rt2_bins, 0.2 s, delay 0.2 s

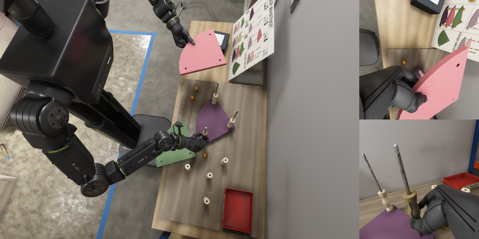R 498 -97 122, 41 64 -65, 84 -54 0, 8, tips 13 24 104, 14 52 105, 5 38 53, -8 35 47, -18 35 43. L 396 271 281, 74 -67 8, -8 3 100, 5, tips 14 -32 103, 19 -50 104, 5 -50 104, -8 -36 47, -18 -35 43. Base. Camera 491 -308 941, -14 32 -94, 98 17 -8

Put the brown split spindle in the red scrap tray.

0 128 128 159 128 128 128 255 128 128 128 128 128 128 128 128 128 128 128 128 128 128 128 128 128 128 128 128 128 255 128 128 128 128 128 128 128 128 128 128 128 128 128 128 128 128 128 128
